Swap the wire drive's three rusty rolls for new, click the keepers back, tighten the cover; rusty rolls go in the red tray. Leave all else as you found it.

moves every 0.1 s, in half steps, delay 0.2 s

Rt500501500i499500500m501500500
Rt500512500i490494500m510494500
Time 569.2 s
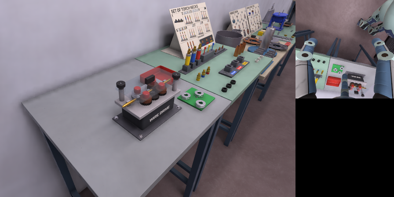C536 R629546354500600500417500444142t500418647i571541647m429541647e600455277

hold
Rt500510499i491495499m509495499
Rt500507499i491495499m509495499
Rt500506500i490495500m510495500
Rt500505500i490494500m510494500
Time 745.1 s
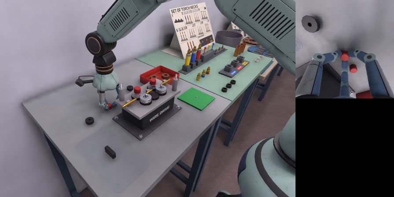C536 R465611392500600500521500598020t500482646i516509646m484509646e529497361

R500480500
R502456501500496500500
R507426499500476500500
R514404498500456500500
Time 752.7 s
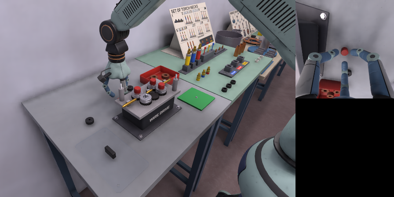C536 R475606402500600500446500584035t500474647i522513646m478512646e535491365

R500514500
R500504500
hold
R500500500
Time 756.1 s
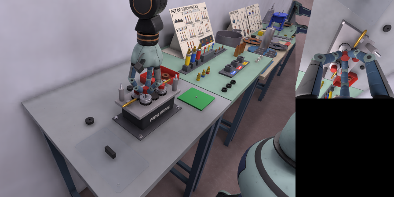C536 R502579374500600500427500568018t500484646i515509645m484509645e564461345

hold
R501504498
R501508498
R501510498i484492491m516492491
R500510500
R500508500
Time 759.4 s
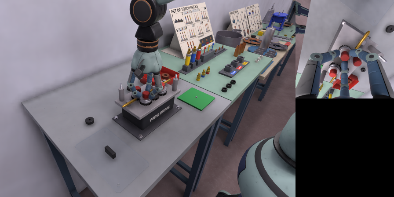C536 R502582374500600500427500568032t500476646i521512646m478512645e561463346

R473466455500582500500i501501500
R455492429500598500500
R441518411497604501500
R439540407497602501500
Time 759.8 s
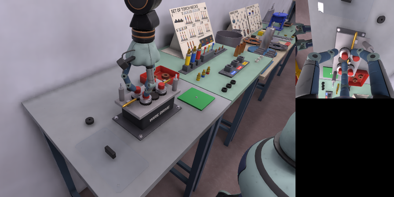C536 R497575367500600501461499592038t500473647i523513647m476513647e564460342

R440554408497604501500
R446570415499606502500
R451578427499596502500
R465586445499560502500
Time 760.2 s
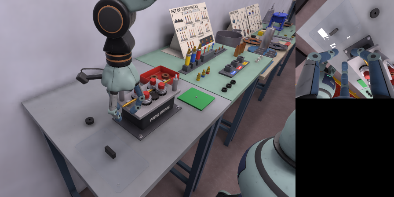C536 R484584347500600501538499593038t500473647i523514646m477513647e553465338

R480580468
R491550487
R497518496
hold
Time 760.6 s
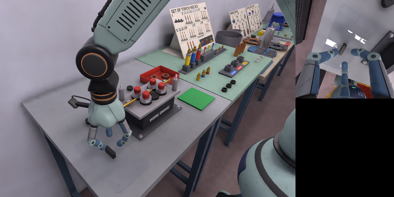C536 R477601337501600501568499573038t500473647i523514646m477513647e539475335

hold
hold
R503518499
R504534497
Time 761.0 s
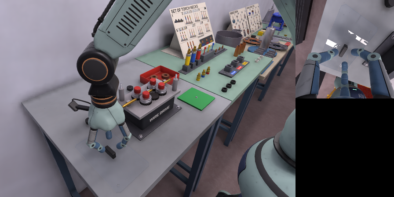C536 R477602337500600501568500573038t500473647i523514646m477513647e537476335

R501534498
R500524500
R500514500
hold
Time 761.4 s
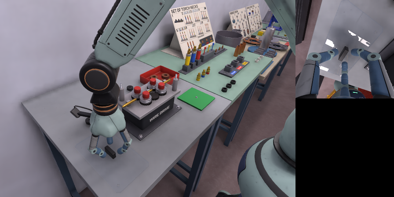C536 R477608336500600501568500573038t500473647i523514646m477513647e535479335

hold
Rt500506500i496498500m504498500
hold
Rt500506500i496498500m505498500
Rt500506500i496497500m505498500
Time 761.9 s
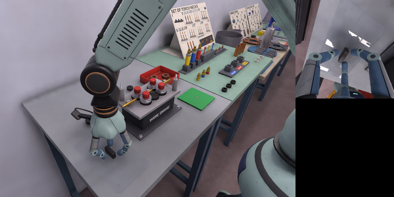C536 R477609336500600501568500573034t500476647i522513646m478512647e534480335

Rt500506500i496497500m504497500
Rt500506500i496497500m504497500
Rt500501500i496498500m504497500
Rt500500499i496498500m505497500
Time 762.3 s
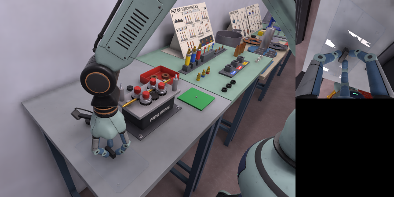C536 R477609336500600501568500573021t500483647i517510646m483510647e534479335

Ri501500500m505497499
Ri501500500m506496499
Rm506496500
hold
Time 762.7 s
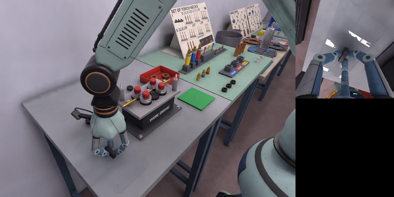C536 R477609336500600501568500573018t500482647i515509647m487508647e534479335

Rm506495499
Ri499499500m504497498
Rt500513494i485491491m517489488
Rt500524487i472484480m529482475
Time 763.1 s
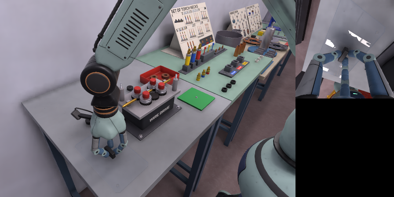C536 R477609336500600501568500573016t500482647i516509647m491507649e534479335

Rt500531480i467481471m534478465
Rt500531480i473483477m529478469
R502498501i472483475
R502486501
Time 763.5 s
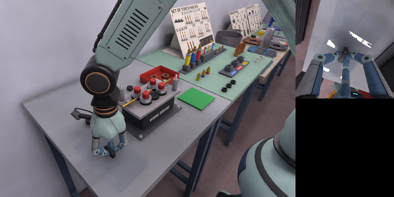C536 R477609336500600500568500573005t500484646i508506643m498506645e534480335

R500464500500494500500m528477470
R503426504500464500500
R506390510500432500500
R514374525500416500500
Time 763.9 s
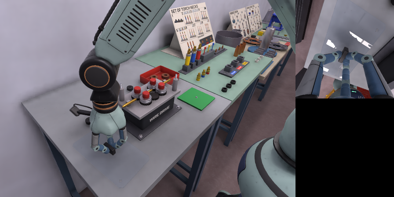C536 R477604337500600501564500577005t500484646i507506643m497506645e536478335

R524374543501412498500
R533386565501414498500
R540400582499414497500
R550424598499414497500t500530480m527476471
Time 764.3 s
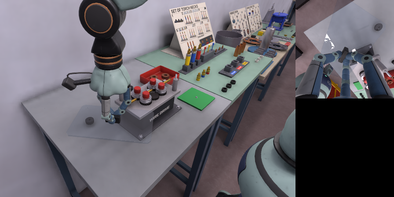C536 R481577343499600500507500600005t500484646i507506643m497506645e551466335

R556446612501416498500
R559472620503422499500
R562494619503432499500
R552518603501458498500
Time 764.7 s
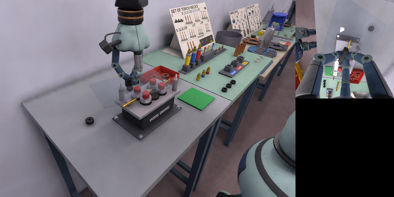C536 R493562365499600499446500584005t500484646i507506643m497506645e565459340

R540534578
R523532545
R506520514
Rm526475471
